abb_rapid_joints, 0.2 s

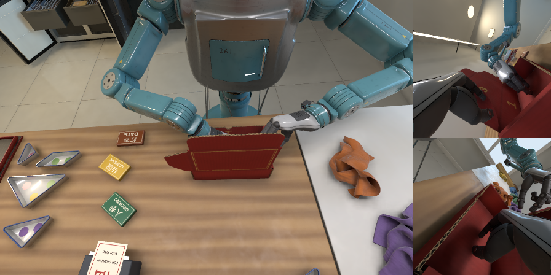R joints 69 31 -63 105 73 -67 -33, 497 -39 17, 18 0 -98, -4 100 -1, 11, tips 15 29 124, 15 66 124, 7 44 66. L joints 66 59 -65 123 70 -14 -19, 523 83 127, 52 -47 -72, -16 77 -62, 14, tips 15 -26 124, 16 -66 125, 6 -44 74. Torso joints 186. Base. Camera 808 -10 633, -52 -11 -84, -10 99 -7
T_ROB_R: MoveAbsJ [69.1,31.3,-62.6,105.0,73.1,-67.3,-33.2], vmax, fine, tool0;
T_ROB_R: g_MoveTo 11.1;
T_ROB_R: Set_thumb [14.6,28.7,123.7];
T_ROB_R: Set_index [15.1,65.7,124.2];
T_ROB_R: Set_middle [6.8,44.0,65.7];
T_ROB_L: MoveAbsJ [65.8,59.1,-64.9,122.7,69.6,-14.3,-18.9], vmax, fine, tool0;
T_ROB_L: g_MoveTo 13.7;
T_ROB_L: Set_thumb [15.4,-26.2,124.3];
T_ROB_L: Set_index [15.9,-66.3,125.0];
T_ROB_L: Set_middle [6.4,-43.6,74.1];
Set_torso [186.4];
Set_base [0.0,0.0,0.0];

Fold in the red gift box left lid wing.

T_ROB_R: MoveAbsJ [68.3,31.3,-63.3,103.9,72.8,-67.1,-34.2], vmax, fine, tool0;
T_ROB_R: g_MoveTo 9.9;
T_ROB_R: Set_thumb [15.6,28.8,123.8];
T_ROB_R: Set_index [16.1,64.7,125.2];
T_ROB_R: Set_middle [6.8,44.0,66.7];
T_ROB_L: MoveAbsJ [57.9,52.9,-54.9,124.0,44.4,-24.1,-1.1], vmax, fine, tool0;
T_ROB_L: g_MoveTo 15.6;
T_ROB_L: Set_thumb [15.6,-26.3,124.3];
T_ROB_L: Set_index [14.8,-71.2,125.9];
T_ROB_L: Set_middle [6.2,-43.7,73.8];
Set_torso [184.6];
